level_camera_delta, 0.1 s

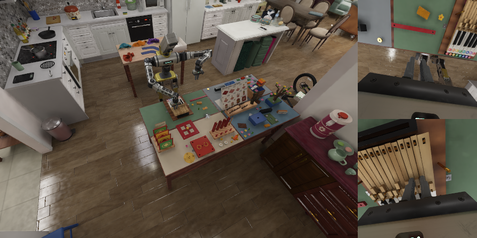R -5 1352 1167, 0 100 0, -91 0 -42, 15. L 241 1126 1447, 1 100 -1, -93 0 -36, 16. Base. Camera 1407, 2 80 60, 100 -3 0

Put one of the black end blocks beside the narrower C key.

R499478500500500500500 L500511500500489500527 B500500500
